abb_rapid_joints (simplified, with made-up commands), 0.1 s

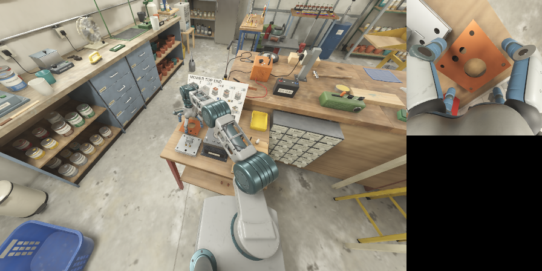R joints -10 -29 69 41 0 70 48, 643 367 36, 0 0 -100, 99 -15 0, 145, tips 0 -83 157, 82 0 158, 0 82 158, -82 0 158. Torso joints 582. Base. Camera 13 175 750, 60 10 -80, 16 -99 0
MoveAbsJ [-9.6,-29.3,68.6,40.9,-0.4,70.4,48.0], v10, fine, tool0;
g_MoveTo 145.5;
Set_thumb [0.0,-82.6,157.4];
Set_index [82.0,0.0,157.6];
Set_middle [0.0,81.9,157.8];
Set_ring [-82.5,0.0,157.7];
Set_torso [582.0];
Set_base [0.0,0.0,0.0];

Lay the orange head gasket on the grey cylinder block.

MoveAbsJ [-9.3,-29.7,69.9,41.7,-0.4,68.4,48.1], v100, fine, tool0;
g_MoveTo 145.6;
Set_thumb [0.0,-82.3,157.8];
Set_index [82.5,0.0,157.7];
Set_middle [0.0,82.4,157.9];
Set_ring [-82.4,0.0,157.8];
